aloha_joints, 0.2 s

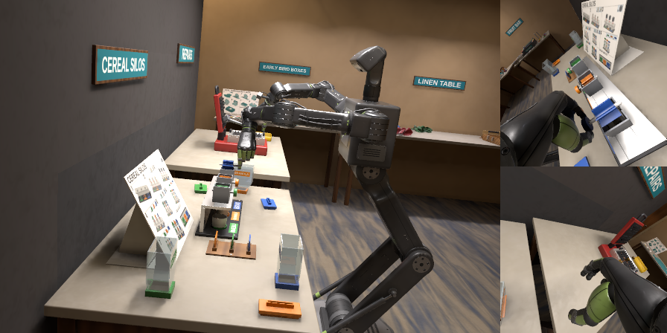R joints 129 68 -124 113 -114 86 -92, 470 -399 293, -1 0 -100, 70 -71 0, 68, tips 15 5 124, 23 88 125, 6 88 125, -10 41 66, -21 39 60. L joints 92 -4 -101 63 81 -112 156, 514 16 189, 4 -4 -100, 1 -100 4, 13, tips 15 -27 124, 15 -65 125, 7 -45 63, -10 -43 56, -22 -42 51. Torso joints 427. Base. Camera 409 1847 605, 3 -97 -22, -99 -6 10
[1.601, -0.067, -1.756, 1.096, 1.410, -1.957, 2.715, 0.13, 0.015, -0.027, 0.124, 0.015, -0.065, 0.125, 0.007, -0.045, 0.063, -0.010, -0.043, 0.056, -0.022, -0.042, 0.051, 2.247, 1.190, -2.164, 1.979, -1.982, 1.500, -1.599, 0.70, 0.015, 0.005, 0.124, 0.023, 0.088, 0.125, 0.006, 0.088, 0.125, -0.010, 0.041, 0.066, -0.021, 0.039, 0.060, 0.427, 0.000, 0.000, 0.000]

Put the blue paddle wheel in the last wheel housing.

[1.568, -0.069, -1.769, 1.092, 1.390, -1.934, 2.723, 0.00, 0.017, -0.050, 0.116, 0.018, -0.044, 0.117, 0.007, -0.045, 0.063, -0.010, -0.043, 0.056, -0.021, -0.041, 0.051, 2.247, 1.190, -2.164, 1.979, -1.982, 1.501, -1.599, 0.70, 0.016, 0.005, 0.124, 0.023, 0.088, 0.125, 0.006, 0.087, 0.125, -0.010, 0.041, 0.065, -0.021, 0.039, 0.059, 0.427, 0.000, 0.000, 0.000]
